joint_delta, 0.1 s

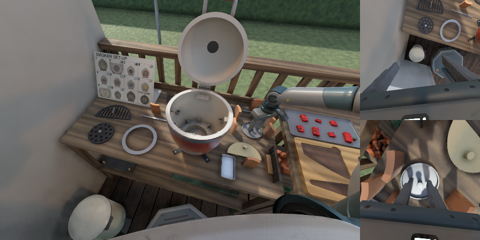R joints 80 67 -114 92 -96 57 -158, 528 -515 29, 0 1 -100, -11 99 1, 39. L joints -19 131 29 95 129 -90 23, 515 446 552, 0 0 -100, 0 -100 0, 128. Torso joints 726. Base. Head -9 52. Camera 129 -13 724, 61 -10 -79, -16 -99 0

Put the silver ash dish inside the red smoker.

R493496499494498492500500 B500500500 E501500
